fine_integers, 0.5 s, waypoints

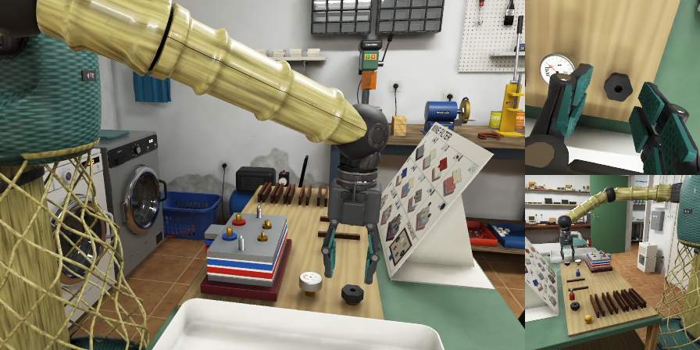R 859 -347 942, -1 0 -100, 99 -16 -1, 53. Base. Camera 794 -949 1266, -14 95 -27, 99 14 0
85851,-34686,94186,-23823,-20367,130,5265,0,0,0

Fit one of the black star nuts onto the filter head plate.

86717,-35129,90393,-22828,-21691,91,5265,2,-1,0
